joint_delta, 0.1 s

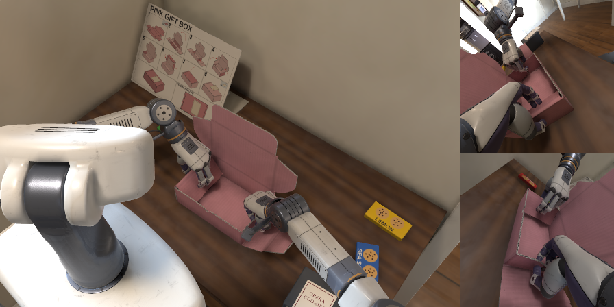R joints 56 23 -87 93 59 -43 -4, 467 62 793, 2 1 -100, 26 96 2, 0, tips 17 36 106, 19 51 108, 6 45 63, -10 43 56, -22 42 51. L joints 20 54 -31 95 93 -71 -71, 451 275 812, 0 -5 -100, -8 100 -5, 33, tips 15 -24 123, 23 -71 125, 6 -72 124, -10 -41 62, -21 -40 56. Torso joints 724. Base. Camera -14 -301 1866, 45 42 -79, 67 -74 -1

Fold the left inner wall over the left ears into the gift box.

R498499499495501501500501t505510496i501492494m500500500r500500500l500500500 L498502504494506499492483t501489498i500507499m500506499r500500499l500499499 B500500500
